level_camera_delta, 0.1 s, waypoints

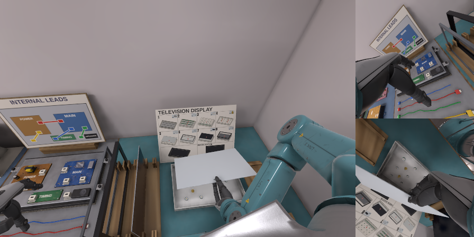R 156 586 236, -10 20 97, -6 98 -21, 0, tips 15 39 125, 23 49 125, 7 52 125. L -448 504 132, 0 100 0, 35 0 -94, 96, tips 15 12 123, 21 -106 124, 4 -106 125. Base. Head -20 45. Camera 750, 0 70 71, 100 0 0

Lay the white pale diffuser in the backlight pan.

R490538476502503517501t506528488i499493497m498491496 L500499500 B501501500
